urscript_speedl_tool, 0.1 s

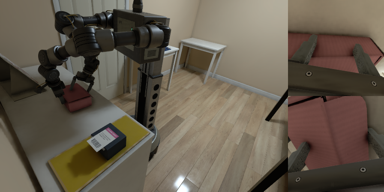R -391 554 848, -38 86 -35, 64 52 57, 110. L -468 548 737, -7 96 28, -64 -26 72, 70. Base. Camera 1407, 5 55 83, 100 -9 0

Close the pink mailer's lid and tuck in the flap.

speedl(in_tool([-0.006, -0.050, -0.019, 0.00, 0.00, 0.00]), a=5) # right
rq_move(0) # right
speedl(in_tool([0.000, 0.000, 0.000, 0.00, 0.00, 0.00]), a=5) # left
rq_move(92) # left
set_base([0.000, 0.000, 0.00])
